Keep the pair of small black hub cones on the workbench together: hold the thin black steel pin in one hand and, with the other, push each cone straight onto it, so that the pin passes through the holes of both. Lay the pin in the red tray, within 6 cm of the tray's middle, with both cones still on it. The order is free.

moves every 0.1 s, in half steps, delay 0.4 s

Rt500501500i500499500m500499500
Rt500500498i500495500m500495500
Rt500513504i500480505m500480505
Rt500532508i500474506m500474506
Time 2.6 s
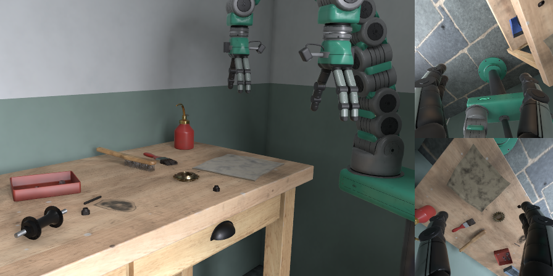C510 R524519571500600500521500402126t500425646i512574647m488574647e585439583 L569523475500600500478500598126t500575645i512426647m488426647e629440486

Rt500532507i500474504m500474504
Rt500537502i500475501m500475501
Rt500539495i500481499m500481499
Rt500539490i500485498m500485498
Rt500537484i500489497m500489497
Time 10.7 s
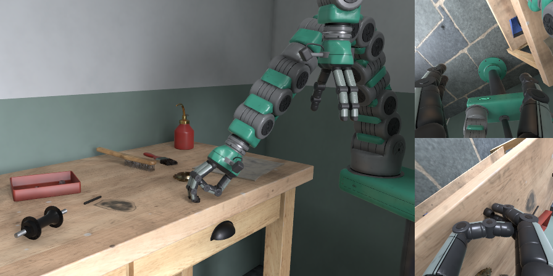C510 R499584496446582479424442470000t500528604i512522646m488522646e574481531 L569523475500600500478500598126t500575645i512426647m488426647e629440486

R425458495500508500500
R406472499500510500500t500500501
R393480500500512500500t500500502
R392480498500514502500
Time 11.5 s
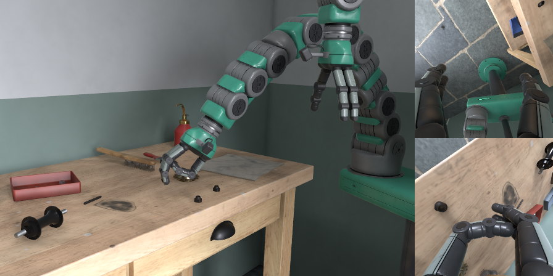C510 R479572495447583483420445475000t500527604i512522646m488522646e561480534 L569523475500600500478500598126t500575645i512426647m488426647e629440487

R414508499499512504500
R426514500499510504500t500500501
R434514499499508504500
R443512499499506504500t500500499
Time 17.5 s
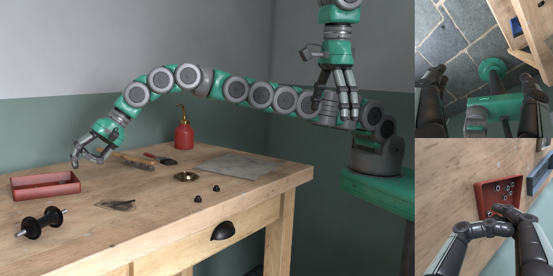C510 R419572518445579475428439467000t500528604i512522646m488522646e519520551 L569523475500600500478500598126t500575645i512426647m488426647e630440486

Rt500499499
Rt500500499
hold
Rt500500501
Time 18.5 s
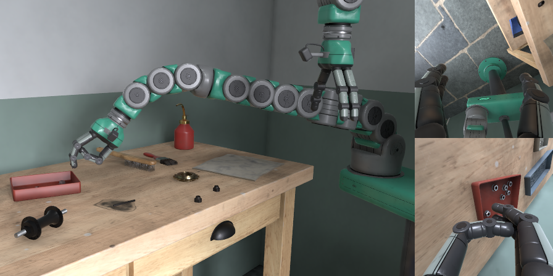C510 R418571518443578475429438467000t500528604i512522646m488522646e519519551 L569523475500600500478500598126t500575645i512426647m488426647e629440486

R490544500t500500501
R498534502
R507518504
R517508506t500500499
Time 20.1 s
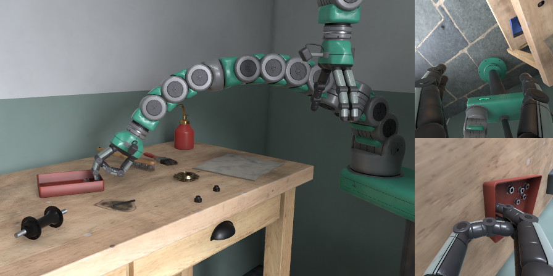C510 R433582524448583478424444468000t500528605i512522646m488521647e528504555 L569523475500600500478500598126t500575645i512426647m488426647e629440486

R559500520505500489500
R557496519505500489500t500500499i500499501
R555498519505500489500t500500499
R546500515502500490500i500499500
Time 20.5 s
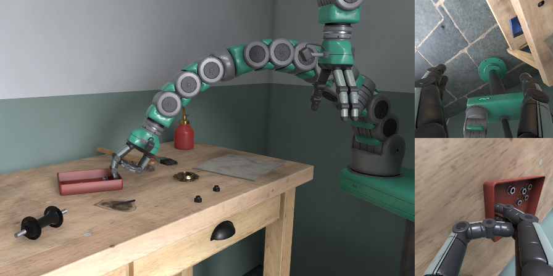C510 R445581528452586481420449468000t500528604i512522646m488522647e534495558 L569523475500600500478500598126t500575645i512426647m488426647e629440486

R538498513502500492500m500498500
R532500511502500492500t500500501m500499500
R523498509
R513498505501500496500
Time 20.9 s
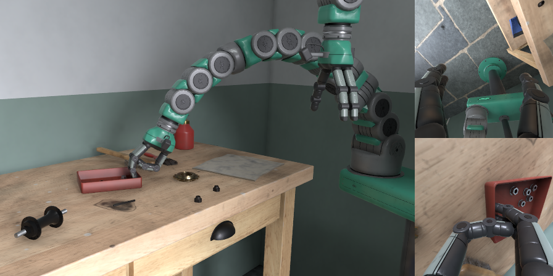C510 R458581533458589484417455467000t500528604i512522647m488522647e539488562 L569523475500600500478500598126t500575645i512426647m488426647e629440486

R504492501t500500499
R496484499
R491466494500500498500
R492448488
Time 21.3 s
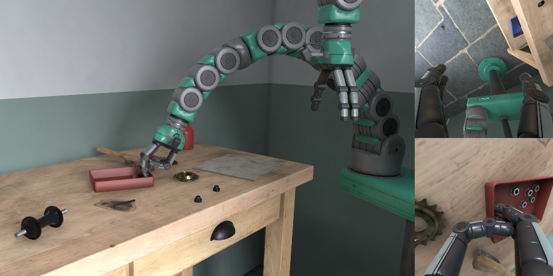C510 R464581535462591485415459466000t500528604i512521647m488521647e542485563 L569523475500600500478500598126t500575645i512426647m488426647e629440486

R489444467498506498500t500500501
R479454438495516497500t500500502
R471466411491522496500
R469474401489524495500t500500499
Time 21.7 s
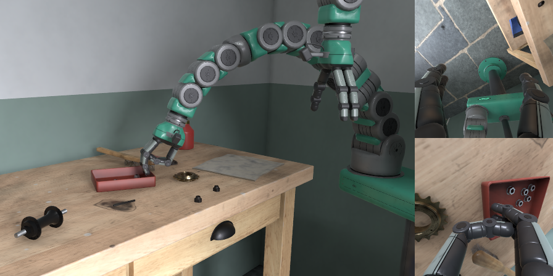C510 R464577535463592485415460466000t500528604i512521647m488521647e543483563 L569523475500600500478500598126t500575645i512426647m488426647e629440486

R467472400491524496500t500500499
R468478407491522496500
R475482422492518498500
R482488443494512499500t500500501
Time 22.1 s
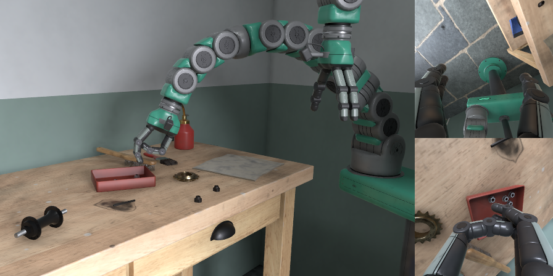C510 R461568524464592485411461475000t500528605i512521647m488521647e542482555 L569523475500600500478500598126t500575645i512426647m488426647e629440487

R489490467496508501500
hold
Rt500500499
hold
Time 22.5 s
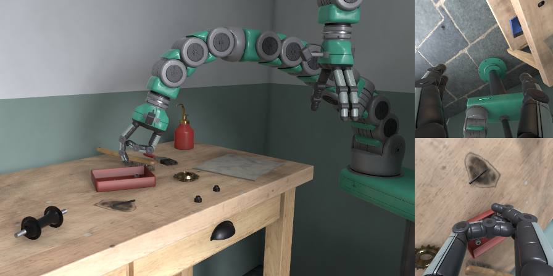C510 R455563505466593485407464491000t500528604i512521647m488521647e537491541 L569523475500600500478500598126t500575645i512426647m488426647e629440487

hold
hold
Rt500500501
R498502502
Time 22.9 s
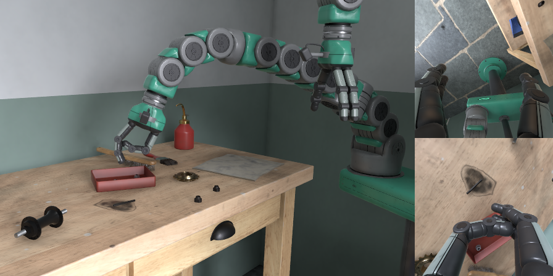C510 R454562501465592485407464495000t500528605i512521647m488521647e536493538 L569523475500600500478500598126t500575645i512426647m488426647e629440486

hold
Rt500500499
hold
hold
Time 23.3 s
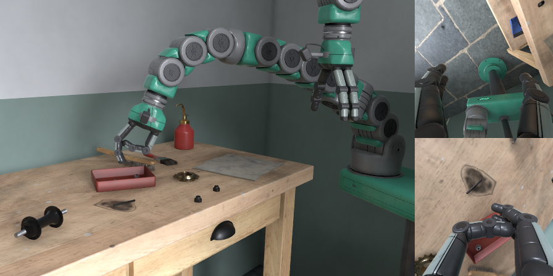C510 R454562501465592485407464495000t500528604i512521647m488521647e536493538 L569523475500600500478500598126t500575645i512426647m488426647e629440486

Rt500500501i500501500
Rt500493512i500508502m500508502
Rt500469538i500525504m500525504
Rt500429546i500537503m500539503
Rt500414530i500544498m500540499
Rm500531496
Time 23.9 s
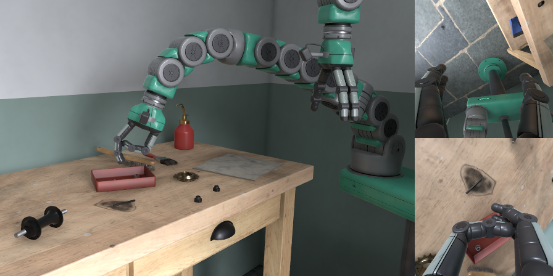C510 R454562501465592485407464495000t500528604i512521647m488521647e536493538 L569523475500600500478500598126t500575645i512426647m488426647e629440486

Rt500457494m500517496
Rt500480494i500506498
hold
hold
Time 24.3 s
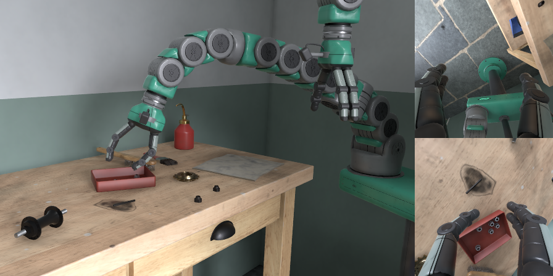C510 R454562501465592485407464495072t500468652i512557651m488557651e536493538 L569523475500600500478500598126t500575645i512426647m488426647e629440486

hold
hold
hold
hold
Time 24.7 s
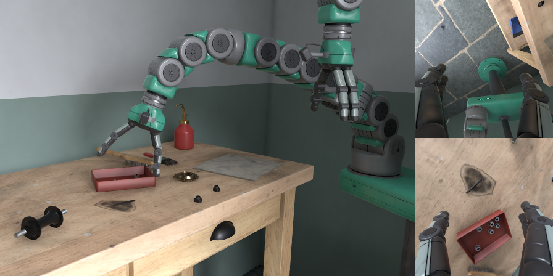C510 R454562501465592485407464495126t500426646i512573647m488573647e536493538 L569523475500600500478500598126t500575645i512426647m488426647e629440486

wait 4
Rt500504500i500498499m500498499 L498502502t500497500i500503500m500503500
R500500498500502500500t500509500i500492499m500492499 L494504501500498500500t500492500i500509500m500509500
R500500498498504498500t500512500i500489500m500489500 L490508500500496500500t500488500i500512500m500512500
R501502496497506497500t500511500i500488500m500489500 L485510501500494500500t500489500i500511500m500511500
R501504496496508499500t500508500i500488500m500488500 L481514502500492500500t500492500i500511500m500511500
R501504494496510499500t500506500i500488500m500489500 L477516503500490500500t500494500i500511500m500511500
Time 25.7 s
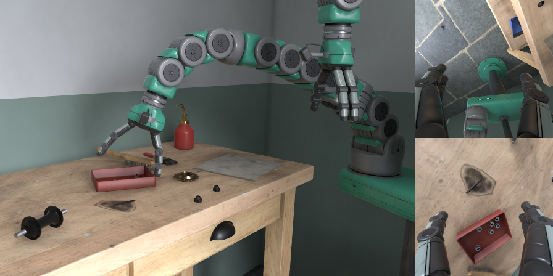C510 R454562501465592485407464495126t500426645i512573647m488573647e536493538 L569523475500600500478500598126t500574646i512427647m488427647e629440486

R501504494497512497500t500505500i500488500m500489500 L471518502500488500500t500495500i500511500m500511500
R499504494495512497500t500506500i500488499m500489500 L467522503500488502500t500494500i500511500m500511500
R500504492495514497500t500507500i500488494m500489496 L463524502500486502500t500493499i500511495m500511495
R502506492495516497500t500508500i500488489m500488491 L461526501500486500500t500492499i500511491m500511491
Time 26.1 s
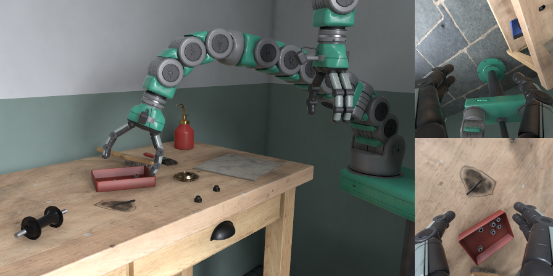C510 R454562500465592484406465500102t500440646i512559647m488559647e536494537 L566525475500600500475500597103t500561646i512441647m488441647e626442487

R502506492495516497500t500508499i500487485m500488485 L461528501500484500500t500491500i500512486m500512486
R502506492495514497500t500509496i500489490m500489488 L460528503500484502500t500491497i500512488m500512488
R502506492495514497500t500509492i500490494m500489492 L462528504500484502500t500491493i500511492m500511492
R502506492495516497500t500509489i500490498m500489497 L460528503500486500500t500491490i500510497m500510497
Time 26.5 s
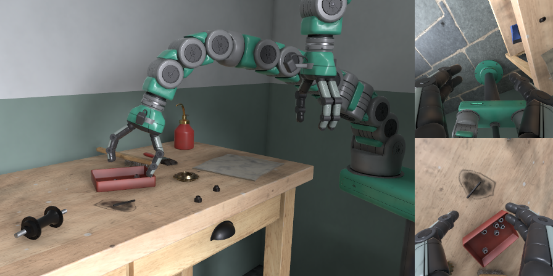C510 R454563499466593484406467509080t500447646i512543645m488545646e535495536 L559530476500600500466500594082t500554646i512455646m488455646e619445487

R499506494495516497500t500512487i500489499m500490499 L460528503502486500500t500489487i500506499m500506499
R499506494493516496500t500510491i500495500m500493500 L460526503502486502500t500489490i500504500m500504500
R502506492493514496500t500508495i500495500m500495500 L461526501500484502500t500491494
R502506492495514495500t500506499i500497500m500495500 L461528501500484502500t500494498
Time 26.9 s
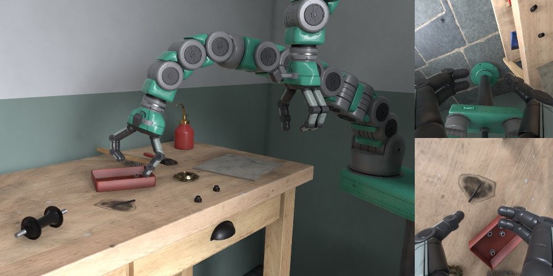C510 R455564497467593484407470520054t500458642i512528631m488530631e535497535 L551535476500600500456501590055t500542643i512471631m488471631e611450487

R502506490495516495500t500506500i500497500 L461530501500484502500t500495500
R502508492495516497500t500508500 L460526503500486502500
R502508492495516497500t500506500 L460526503500486502500
R501506494495514497500t500505500 L460528503500486500500t500499500
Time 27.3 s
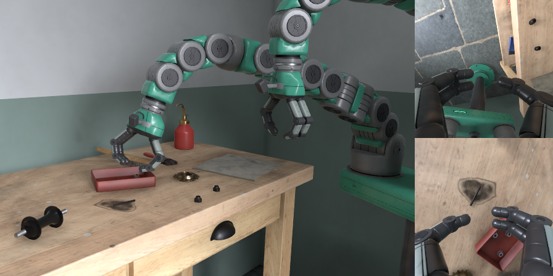C510 R455565496467593484409474532032t500471629i512520630m488520631e535498534 L543541476500600500447500585036t500529629i512477631m488477631e603455486

R500506492495514497500t500499500 L462530504500484500500t500499500
R499506494495516497500t500502499i500497499m500497499 L462528504500484502500
R499508494495516495500t500502500i500499500m500500501 L461526501500484502500
R499504496495516497500t500503499i500498499m500498499 L461528501500486500500
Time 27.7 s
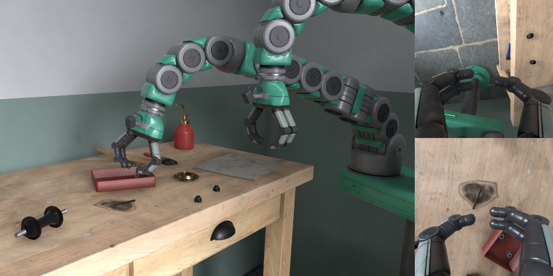C510 R455567494468593484412478543021t500479629i512517630m488516630e535500532 L535546476500600500438500579031t500524629i512477631m488477631e595461485

R499504494495514497500t500502500i500501500m500501500e501516488 L463528502502486500500
R501506494497514497500m500501500 L463524502502486502500
R500516490t500500501i500501501 L467522501500488502500
R498524489498504498500 L473520502500490502500
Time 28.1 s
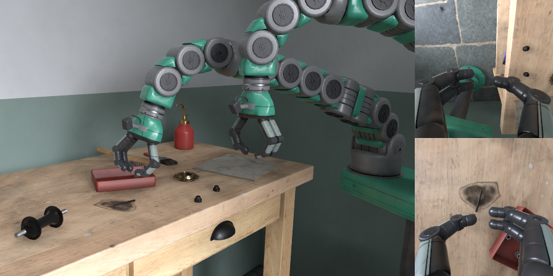C510 R455568493469594484417482553017t500481629i512515630m488515630e534503530 L527552477500600500430501571030t500524629i512477631m488477631e587468484

R499524487 L479514501500492502500
R497518493 L482510500500492502500
R497512493 L487508501
R498508498 L492508500500496500500
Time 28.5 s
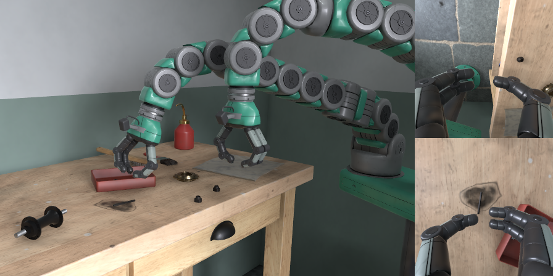C510 R455569492470594484422485560016t500482629i512516630m488516630e534506528 L519557477501600500423501564030t500524629i512477631m488477631e580475482

hold
R500500500
hold
L500500502
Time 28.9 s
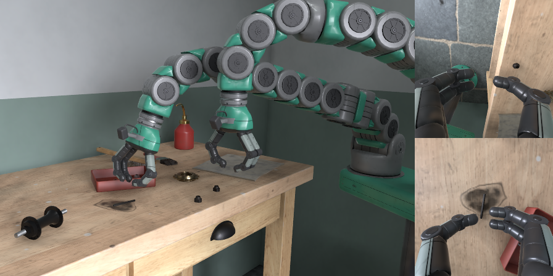C510 R455574489470594484422486561017t500482630i512516631m488516630e533510527 L515559477500600500420500560030t500524629i512477631m488477631e577479482

hold
L500500500
R496506499
R491520496
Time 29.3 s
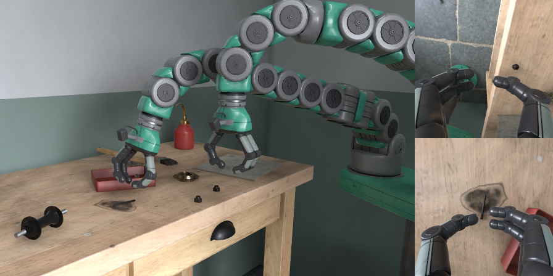C510 R455574489470594484422486561017t500482630i512516631m488516630e533510527 L515560477500600500420500559030t500524629i512477631m488477631e577479482

R487534493
R489546493
R493548496
R497532497
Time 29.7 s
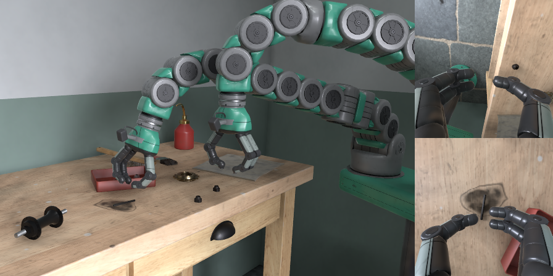C510 R454575489470594484422486561017t500482630i512516631m488516630e533511527 L515560477500600500420500559030t500524629i512477631m488477631e577479482

R500518498
R500506500
hold
hold
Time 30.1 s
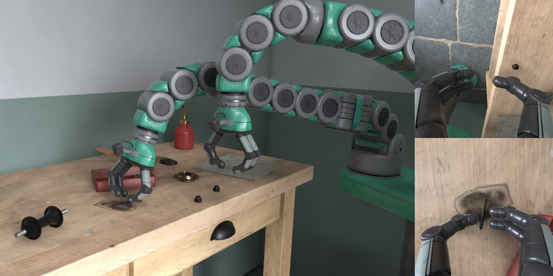C510 R452584488470594484422486561017t500482630i512516631m488516630e531519525 L515560477500600500420500559030t500524629i512477631m488477631e577479482

hold
Rt500505500i500495500m500495500
hold
Rt500505500i500495500m500495500
Rt500504500i500495500m500495500
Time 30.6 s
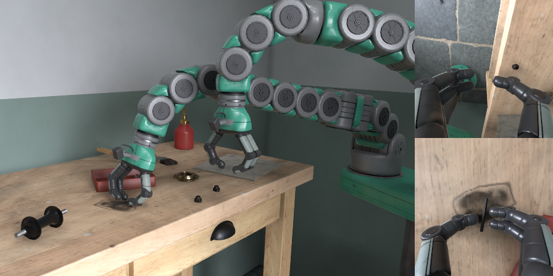C510 R453585488470594484422486561017t500482630i512516631m488516630e531519525 L515560477500600500420500559030t500524629i512477631m488477631e577479482

Rt500503500i500495500m500495500
Rt500503500i500495500m500495500
Rt500504500i500495500m500495500
Rt500504500
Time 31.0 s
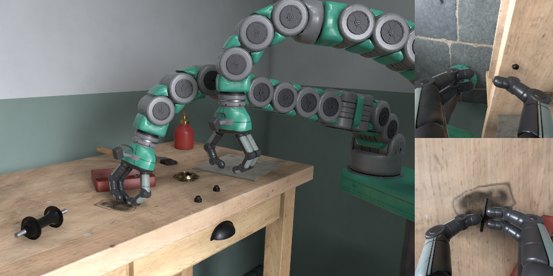C510 R452585488470594484422486561007t500487630i512511631m488511630e531519525 L515560477500600500420500559030t500524629i512477631m488477631e577479482

Rt500500499i500499499m500499499
Rt500502497i500499498m500498498
Rm500497498
Rt500504498i500498499
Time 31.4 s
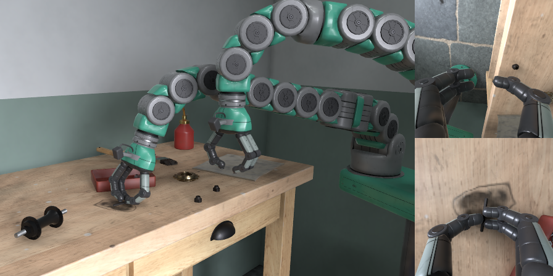C510 R452585488470594484422486561000t500490630i512506631m488507631e531519525 L515560477500600500420500559030t500524629i512477631m488477631e577479482

R504500501
R509500504503500497500
R515500507503500495500t500503498m500496499
R516502510504500493500m500496498
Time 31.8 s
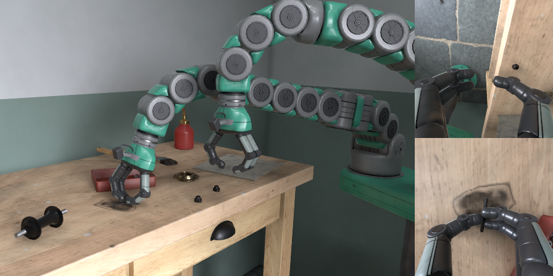C510 R452585488470594484422486561000t500490630i512504629m488507630e531519525 L515560477500600500420500559030t500524629i512477631m488477631e577479482

R519500508504500493500
R518502510504500493500
R524502512504500491500t500501499i500501501
R533502516507500487500
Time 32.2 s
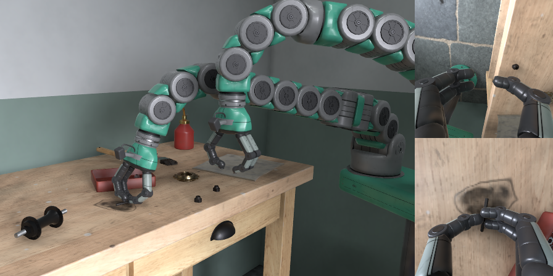C510 R455585489472595485422487561000t500491630i512503629m488507631e531518525 L515560477500600500420500559030t500524629i512477631m488477631e577479482

R539502519507500485500
R540502521507500487500m500497499
R540500521
R543500520501500496500t500503499
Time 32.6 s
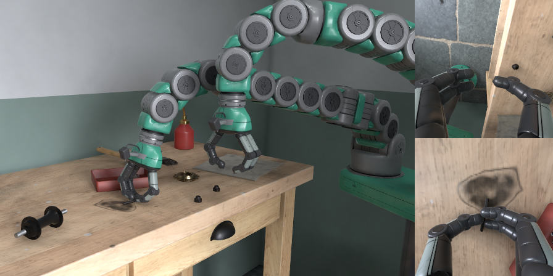C510 R459585491477597488421489560000t500491630i512503629m488507631e532515526 L515560477500600500420500559030t500524629i512477631m488477631e577479482

R541500520
R533500516t500503498
R524500512t500502498m500497498
Rt500502498i500500501m500497499
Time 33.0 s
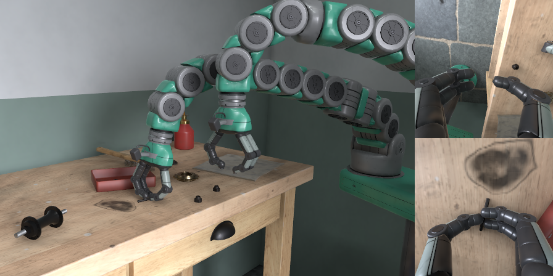C510 R467585496483598491420492560000t500490630i512503629m488507631e535508528 L515560477500600500420500559030t500524629i512477631m488477631e577479482

R504502501
hold
hold
hold
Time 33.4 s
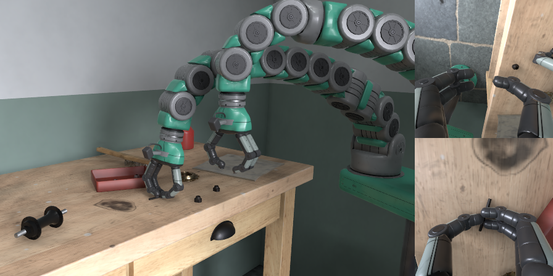C510 R473585499484598491420492560000t500491630i512503629m488506631e539499532 L515560477500600500420500559030t500524629i512477631m488477631e577479482

hold
hold
R502502498
Rt500503498
hold
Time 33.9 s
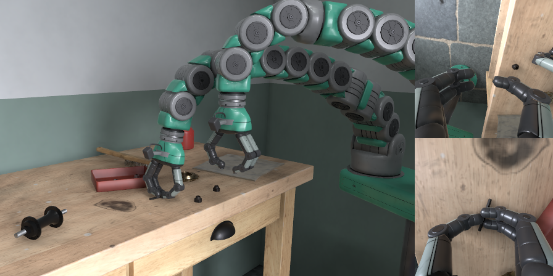C510 R473585499484598491420493560000t500491630i512503629m488506631e539499532 L515560477500600500420500559030t500524629i512477631m488477631e577479482

hold
Rt500502499i500500501m500499499
Rt500499500i500499500m500499500
Ri500501500m500501500
Rt500498500i500502500m500502500
Rt500497500i500504500m500503500
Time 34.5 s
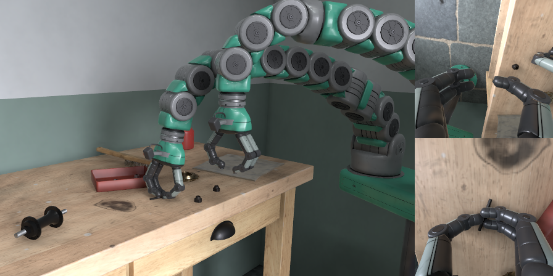C510 R474585499484598491420493560000t500491630i512503629m488506631e539499532 L515560477500600500420500559030t500524629i512477631m488477631e577479482

Rt500497500i500504500m500504500
Rt500492500i500511501m500511500
Rt500494499i500510501
Rt500496500i500508501m500506500
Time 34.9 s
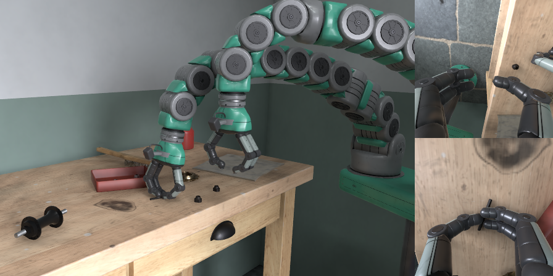C510 R474585499485598491420493560000t500490630i512503629m488506631e539499532 L515560477500600500420500559030t500524629i512477631m488477631e577479482

Rt500499500i500505501
hold
Ri500501500
hold
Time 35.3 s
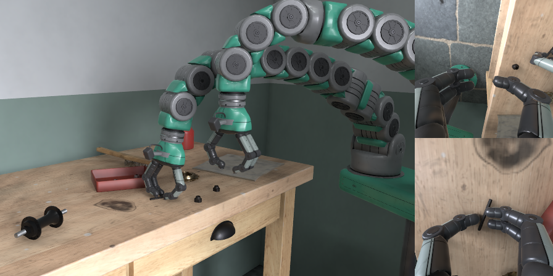C510 R474585499485598491420493560013t500483630i512512630m488515631e539499532 L515560477500600500420500559030t500524629i512477631m488477631e577479482

hold
R500496500
R502488502500502498500
R503484503501508496500
R503488503502516492500
R506492501503524488500
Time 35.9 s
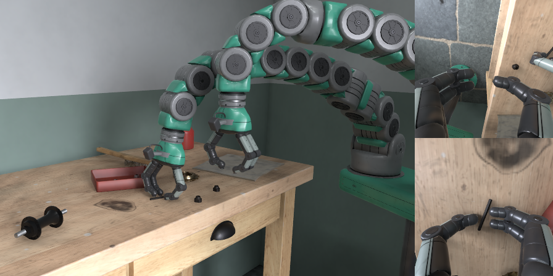C510 R474585499485598491420493560017t500482630i512516630m488517631e539499532 L515560477500600500420500559030t500524629i512477631m488477631e577479482

R509494504503532486500
R509494506506534485500
R508496508506534485500
R509500506505528487500
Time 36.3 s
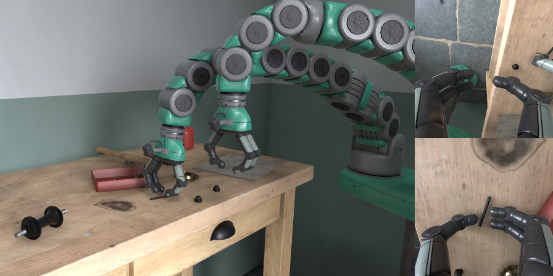C510 R474583500487599493423495564017t500482630i512516630m488517631e539499531 L515560477500600500420500559030t500524629i512477631m488477631e577479482

R507496504504520493500
R504500501503512495500e491512496
Re492506500
R500502502
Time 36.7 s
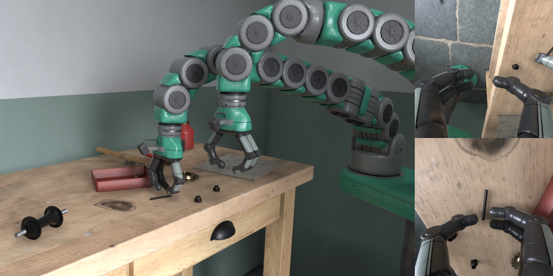C510 R476582501496600498440499580017t500482630i512516630m488517631e536505528 L515560477500600500420500559030t500524629i512477631m488477631e577479482

hold
hold
hold
hold
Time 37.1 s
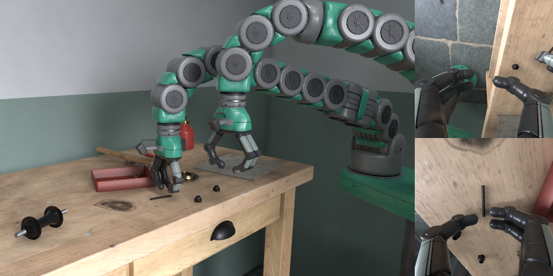C510 R477581501500600500448500586017t500482630i512516630m488517631e535508527 L515560477500600500420500559030t500524629i512477631m488477631e577479482

R498500500
hold
hold
R500498500
hold
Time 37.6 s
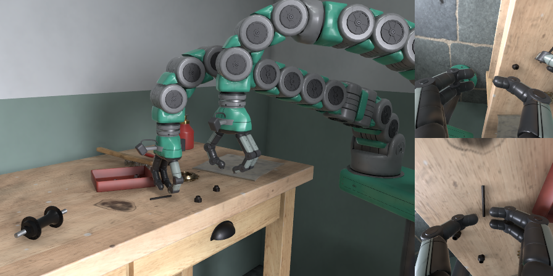C510 R477581501500600500448500585017t500482630i512516630m488517631e535508527 L515560477500600500420500559030t500524629i512477631m488477631e577479482

R500500500
R500510500500502500500
R500520500500504500500
R500524500500504500500
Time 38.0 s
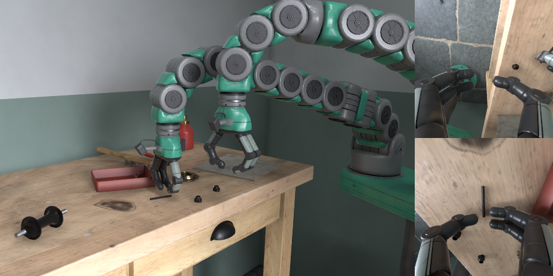C510 R477581501500600500448500585017t500482630i512516630m488517631e535508527 L515560477500600500420500559030t500524629i512477631m488477631e577479482

R500520500
R500512500
hold
hold
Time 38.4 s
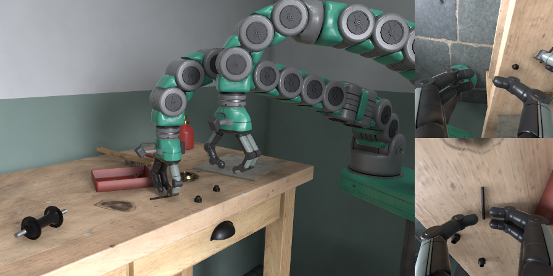C510 R477584501500600500449500586017t500482630i512516630m488517631e534509526 L515560477500600500420500559030t500524629i512477631m488477631e577479482

Rt500505500i500495500m500495500
hold
Rm500495500
Rt500503500i500495500m500495500
Rt500503500m500495500
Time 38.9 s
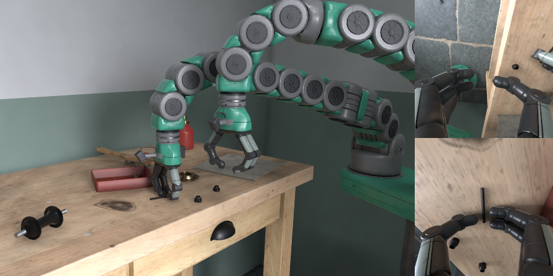C510 R477586501500600500450500586017t500482629i512516630m488516630e534510526 L515560477500600500420500559030t500524629i512477631m488477631e577479482

Rt500503500i500496500m500495500
Rt500503500i500495500m500495500
Rt500504500
Rt500499500i500501500m500500499
